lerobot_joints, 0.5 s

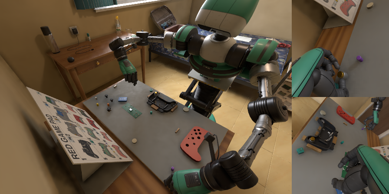R joints 95 74 -68 98 119 -80 -55, 508 -283 116, 0 0 -100, 18 98 0, 16, tips 15 25 125, 15 68 125, 6 44 75, -9 40 66, -22 39 59. L joints 87 24 -45 44 73 -70 -38, 744 204 29, 0 0 -100, -70 71 0, 14, tips 17 -26 107, 17 -68 108, 6 -43 74, -10 -40 66, -22 -39 59. Torso joints 133. Base. Camera 913 213 564, -54 -52 -67, -68 73 -2
{"right_j1.pos": 94.7, "right_j2.pos": 73.5, "right_j3.pos": -67.6, "right_j4.pos": 98.5, "right_j5.pos": 118.8, "right_j6.pos": -80.0, "right_j7.pos": -55.3, "right_grip.pos": 16, "right_thumb_x.pos": 15.2, "right_thumb_y.pos": 25.2, "right_thumb_z.pos": 124.7, "right_index_x.pos": 15.1, "right_index_y.pos": 68.2, "right_index_z.pos": 125.2, "right_middle_x.pos": 6.4, "right_middle_y.pos": 43.7, "right_middle_z.pos": 74.7, "right_ring_x.pos": -9.5, "right_ring_y.pos": 39.9, "right_ring_z.pos": 65.7, "right_little_x.pos": -21.6, "right_little_y.pos": 38.7, "right_little_z.pos": 59.3, "left_j1.pos": 86.8, "left_j2.pos": 23.6, "left_j3.pos": -45.0, "left_j4.pos": 43.8, "left_j5.pos": 72.7, "left_j6.pos": -70.4, "left_j7.pos": -37.8, "left_grip.pos": 15, "left_thumb_x.pos": 16.8, "left_thumb_y.pos": -26.3, "left_thumb_z.pos": 106.8, "left_index_x.pos": 17.1, "left_index_y.pos": -67.5, "left_index_z.pos": 108.1, "left_middle_x.pos": 6.4, "left_middle_y.pos": -43.3, "left_middle_z.pos": 74.1, "left_ring_x.pos": -10.1, "left_ring_y.pos": -40.2, "left_ring_z.pos": 65.8, "left_little_x.pos": -21.6, "left_little_y.pos": -39.2, "left_little_z.pos": 59.4, "t1.pos": 132.8, "forward.pos": 0.0, "left.pos": 0.0, "turn_left.pos": 0.0}

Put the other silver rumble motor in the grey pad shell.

{"right_j1.pos": 94.7, "right_j2.pos": 73.5, "right_j3.pos": -67.6, "right_j4.pos": 98.5, "right_j5.pos": 118.8, "right_j6.pos": -80.0, "right_j7.pos": -55.3, "right_grip.pos": 16, "right_thumb_x.pos": 15.3, "right_thumb_y.pos": 25.3, "right_thumb_z.pos": 124.7, "right_index_x.pos": 14.9, "right_index_y.pos": 68.6, "right_index_z.pos": 125.3, "right_middle_x.pos": 7.0, "right_middle_y.pos": 43.7, "right_middle_z.pos": 74.4, "right_ring_x.pos": -9.5, "right_ring_y.pos": 40.0, "right_ring_z.pos": 66.4, "right_little_x.pos": -21.5, "right_little_y.pos": 38.7, "right_little_z.pos": 59.2, "left_j1.pos": 86.3, "left_j2.pos": 23.8, "left_j3.pos": -45.0, "left_j4.pos": 44.2, "left_j5.pos": 72.6, "left_j6.pos": -70.1, "left_j7.pos": -37.8, "left_grip.pos": 14, "left_thumb_x.pos": 17.3, "left_thumb_y.pos": -27.7, "left_thumb_z.pos": 106.8, "left_index_x.pos": 17.5, "left_index_y.pos": -66.1, "left_index_z.pos": 108.1, "left_middle_x.pos": 6.4, "left_middle_y.pos": -43.3, "left_middle_z.pos": 73.5, "left_ring_x.pos": -10.1, "left_ring_y.pos": -40.2, "left_ring_z.pos": 65.9, "left_little_x.pos": -21.4, "left_little_y.pos": -39.5, "left_little_z.pos": 59.1, "t1.pos": 132.9, "forward.pos": 0.0, "left.pos": 0.0, "turn_left.pos": 0.0}
